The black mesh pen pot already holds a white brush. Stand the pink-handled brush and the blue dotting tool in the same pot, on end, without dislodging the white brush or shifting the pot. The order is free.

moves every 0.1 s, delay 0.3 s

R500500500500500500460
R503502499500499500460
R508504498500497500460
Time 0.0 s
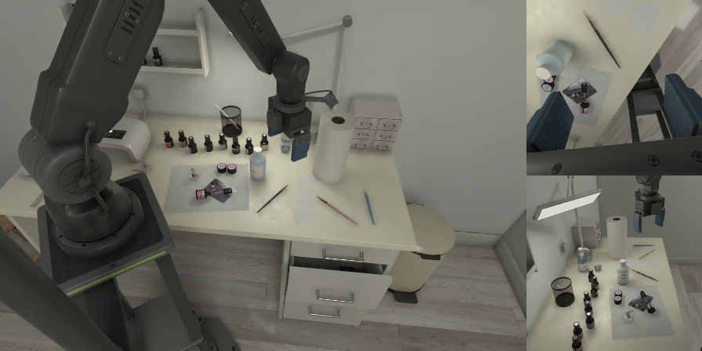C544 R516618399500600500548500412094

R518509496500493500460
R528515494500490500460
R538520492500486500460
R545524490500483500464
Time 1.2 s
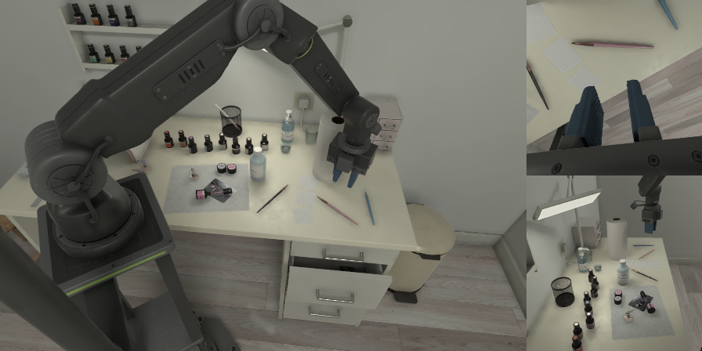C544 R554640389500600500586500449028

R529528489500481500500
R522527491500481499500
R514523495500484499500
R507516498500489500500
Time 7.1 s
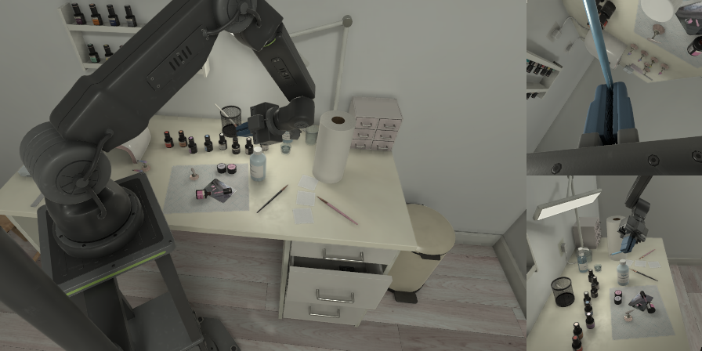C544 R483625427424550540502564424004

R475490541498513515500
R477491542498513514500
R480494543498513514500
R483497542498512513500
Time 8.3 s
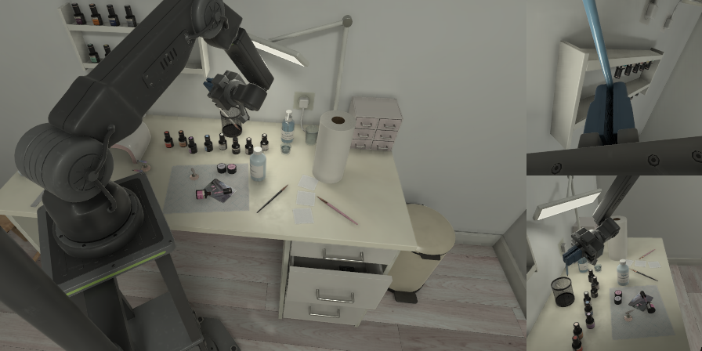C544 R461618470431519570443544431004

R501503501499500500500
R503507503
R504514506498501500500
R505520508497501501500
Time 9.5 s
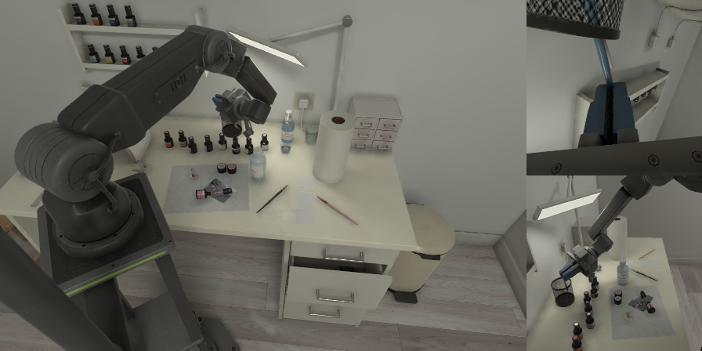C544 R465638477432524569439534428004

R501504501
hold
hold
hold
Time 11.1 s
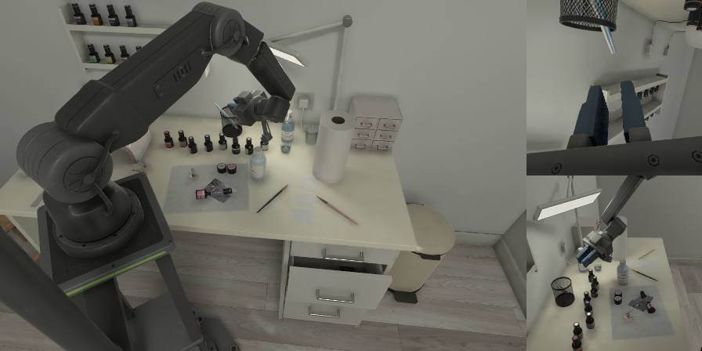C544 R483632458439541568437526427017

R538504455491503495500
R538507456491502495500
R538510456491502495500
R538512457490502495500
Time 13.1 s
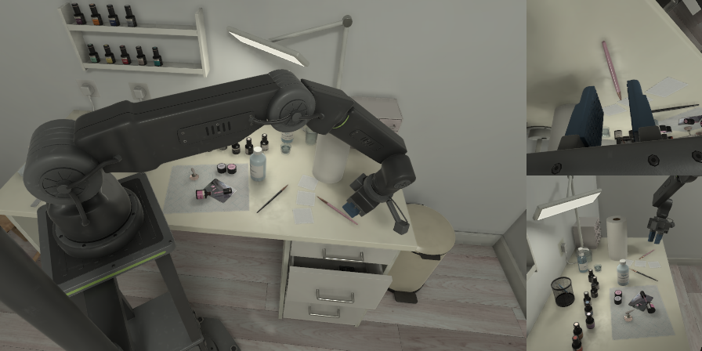C544 R560658383475593527428501431028

hold
R500502500
R499506501
R499511501
R498515502
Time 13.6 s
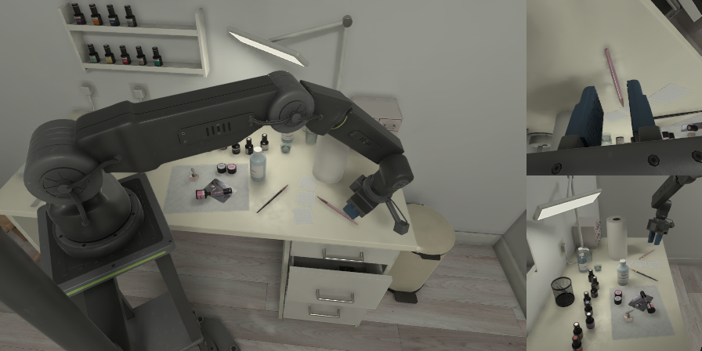C544 R560659383477594525428500431028

R498518502
R499517502
R499514501
R499509501
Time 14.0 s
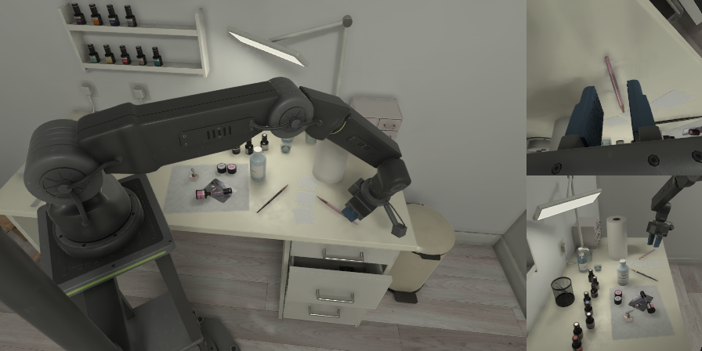C544 R560664384477594525428500431028

hold
hold
R500501500500500500472
hold
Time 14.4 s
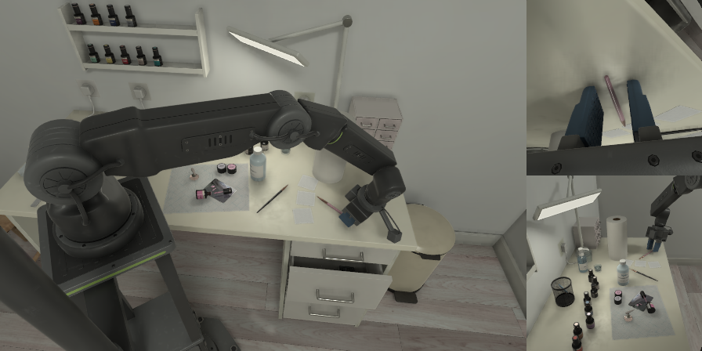C544 R559669384477594525428500431028

hold
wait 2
R500501501
hold
hold
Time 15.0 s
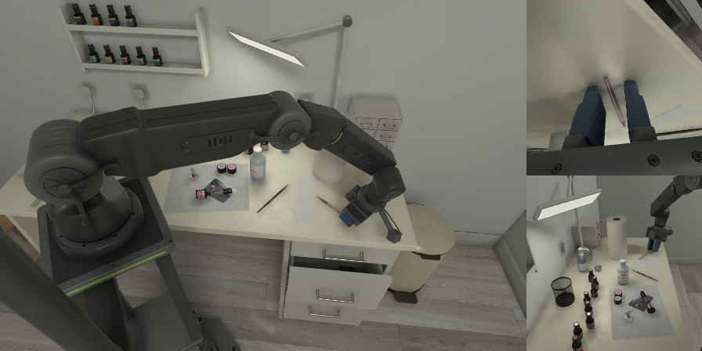C544 R559669384476594525428500431018

hold
hold
R500495501
R500488501500499499500
R499477502498496495500
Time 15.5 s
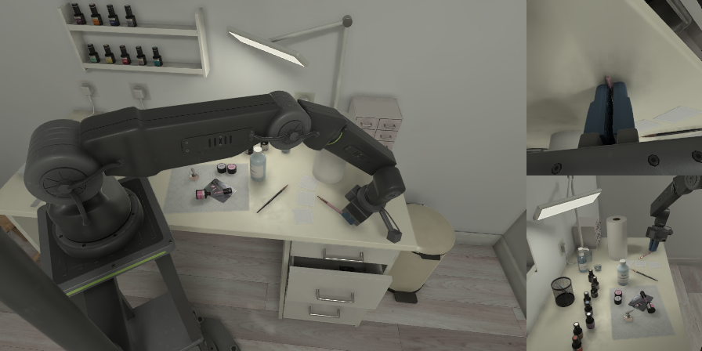C544 R559669384476594525428500431004

R497467504496492491500
R492461509494490488500
R486459514494488487500
R480460521494488486500
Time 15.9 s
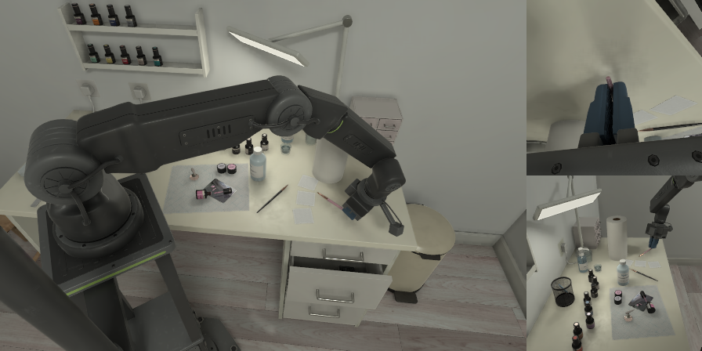C544 R559663385480595523430503428004

R476461525494488486500
R472463529495488486500
R471465531496488487500
R470469534497488488500
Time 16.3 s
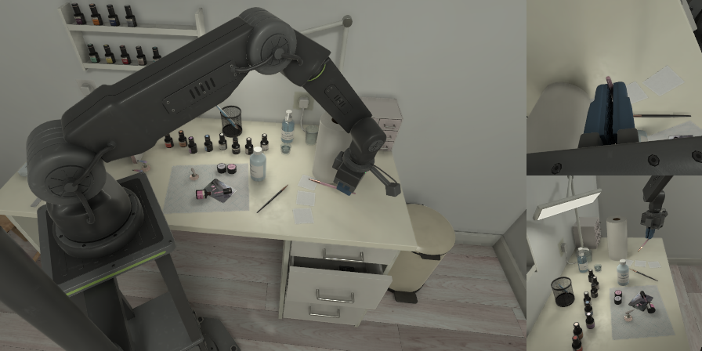C544 R553646392497599512444508417004

R469472536497488488500
R468474538497488488500
R467476539498489489500
R466480540499488489500
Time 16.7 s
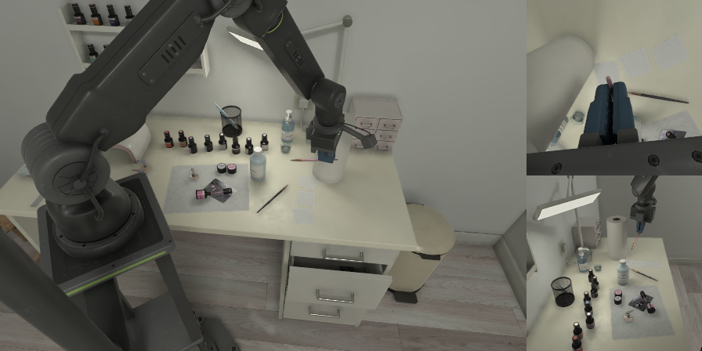C544 R539630407516598507464513407004

R466484540499488489500
R465488540499488490500
R464491540499488490500
R464493541500487490500
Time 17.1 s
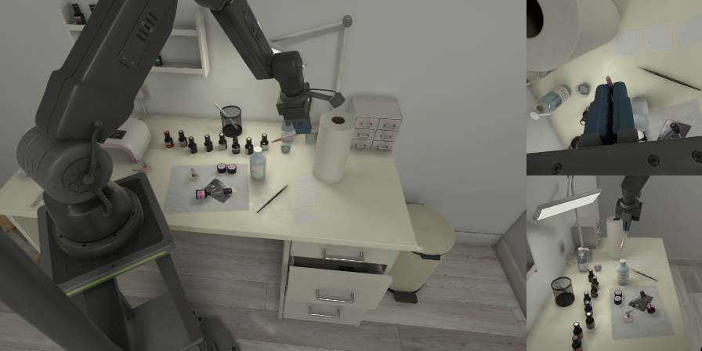C544 R526622422529595508481514403004

R464495542501486489500
R465496545502486489500
R466497546503486489500
R468498548504486488500
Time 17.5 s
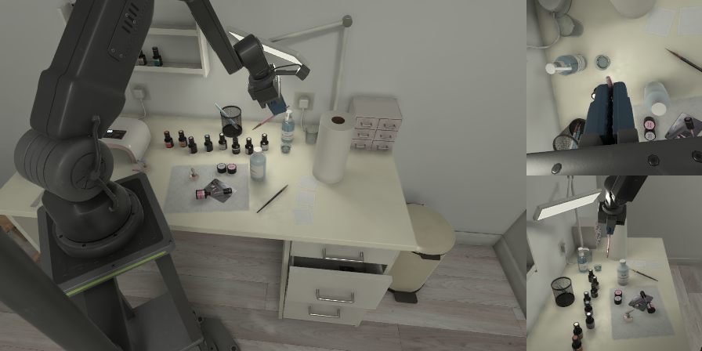C544 R510618441543589515504515401004

R469500548504486488500
R472500546505486488500
R476501542505487489500
R480502537504489491500
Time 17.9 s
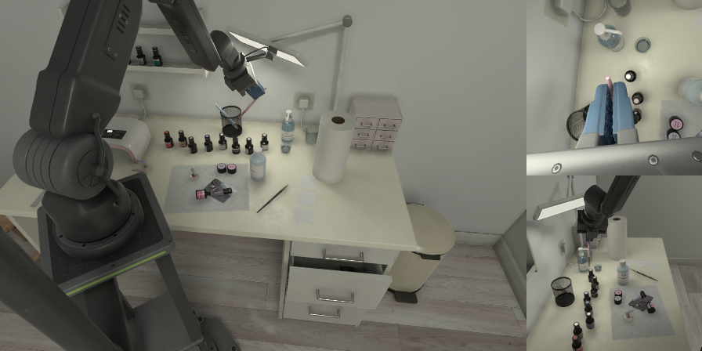C544 R497617458552581526523516404004

R483502533503491492500
R485502530504491492500
R486503529504492493500
R489503523503493494500
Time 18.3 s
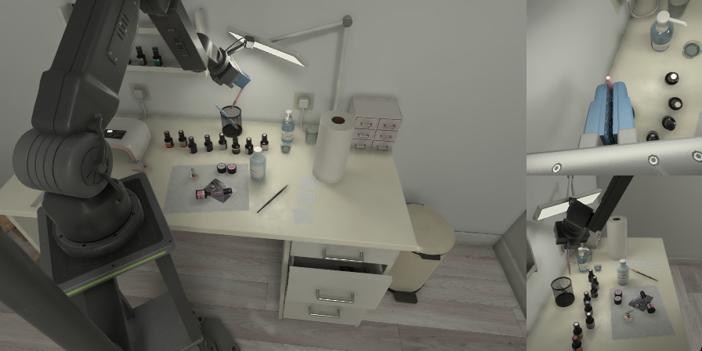C544 R487618477558570541543516411004

R492502516502495496500
hold
R499500502
R500500500
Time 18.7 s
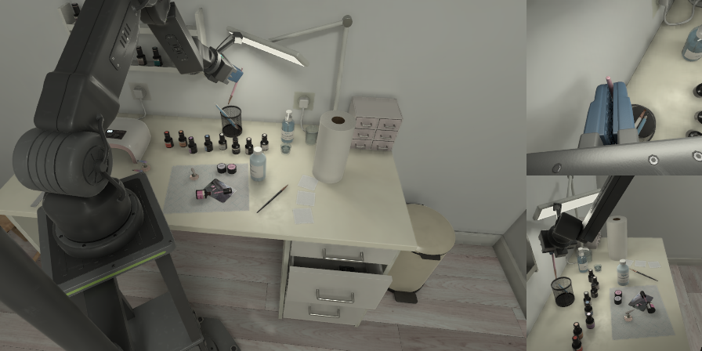C544 R482619486559563550553516417004

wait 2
R500504500500500499500
R500508500
R499516499
R499521499501500499500
R499527498
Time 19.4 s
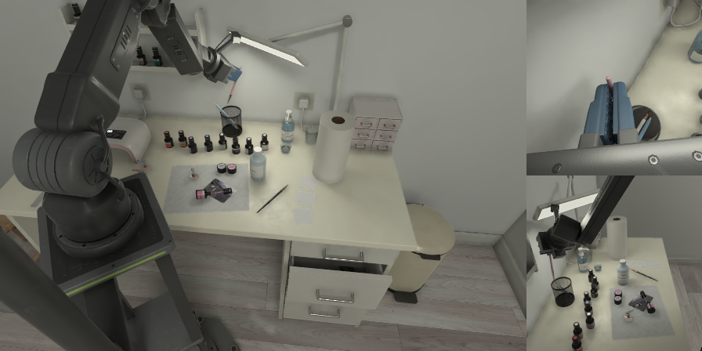C544 R482620487560562551554516417004

R498529498
R498530498501500500500
R498528499
R499524499
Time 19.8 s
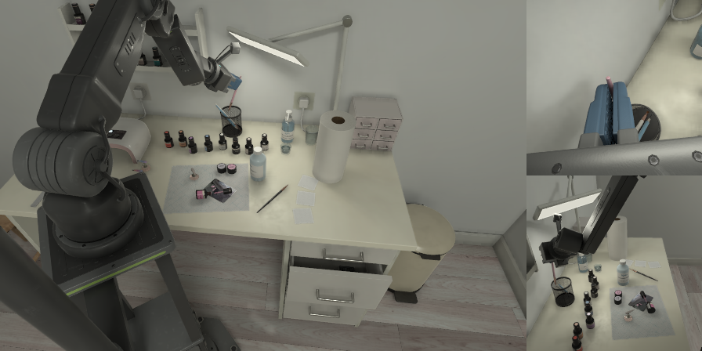C544 R481628487560561551554516417004

R499519499
R499514499500500499500
R499508500500500499513
R499504500
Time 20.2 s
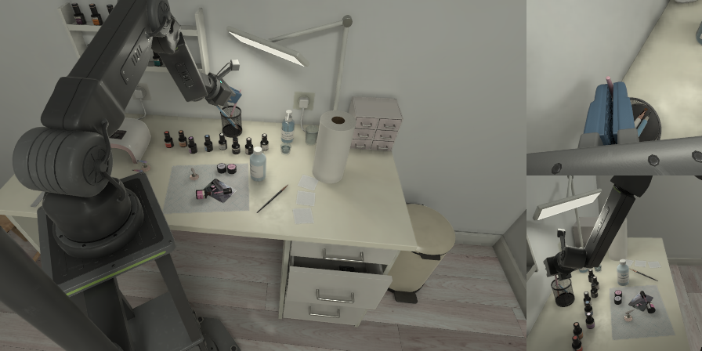C544 R481640486561561552554516417004

R500501500
hold
hold
hold
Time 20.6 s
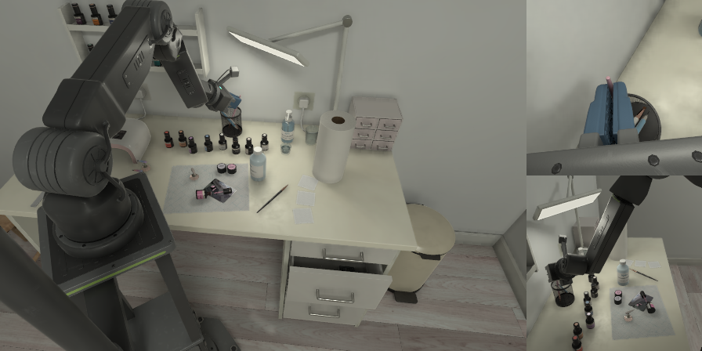C544 R480644486561560552554516417004

hold
hold
R498495498
R496490496
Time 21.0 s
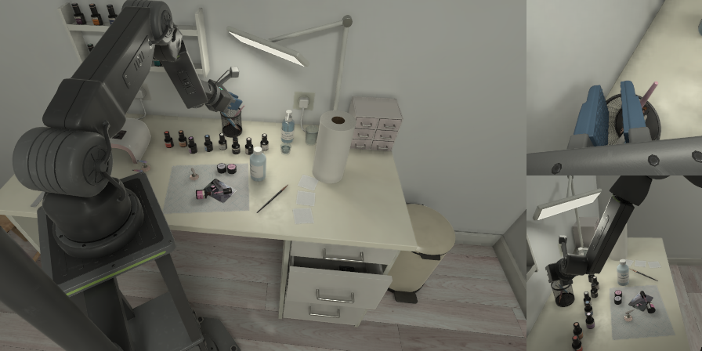C544 R480644486561560552554516417017

R493483494
R492478491500500500533
R495474484
R500475476
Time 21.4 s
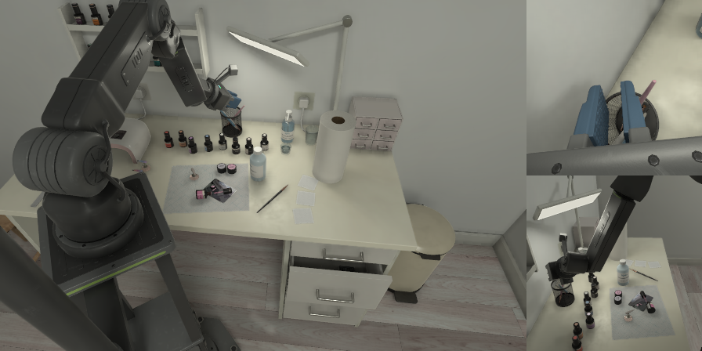C544 R479641485561560552554516417017

R505478472
R508482472
R508488478
R505493486
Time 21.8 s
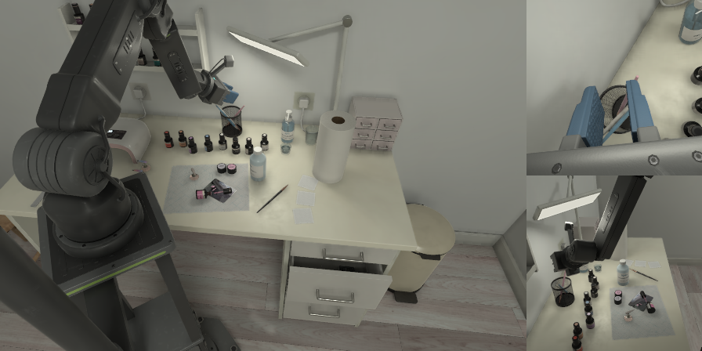C544 R478631477561560552554516418031

R502497493
R501499498
hold
hold
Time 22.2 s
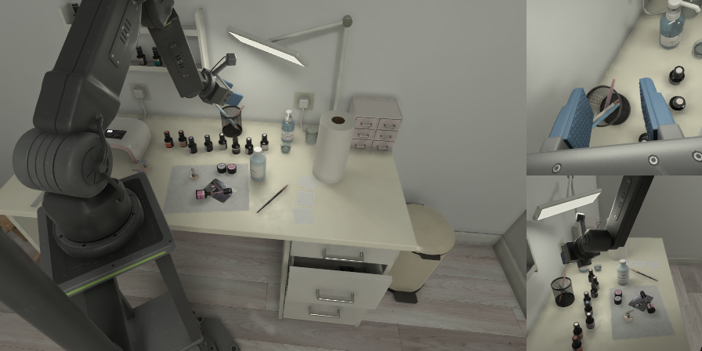C544 R480626469561560552554516418050

hold
R500500500
hold
hold
